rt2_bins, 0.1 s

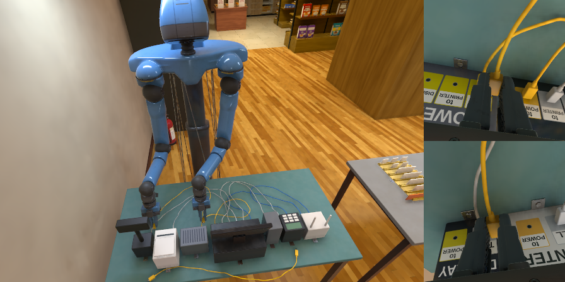R 544 -297 81, 37 1 -93, -1 100 1, 14. L 544 -24 82, 38 1 -93, 0 100 1, 14. Base. Camera 1208 4 1195, -76 5 -64, 11 99 -5

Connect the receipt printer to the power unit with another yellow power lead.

0 128 128 128 128 128 128 254 128 128 128 128 128 128 254 128 128 128
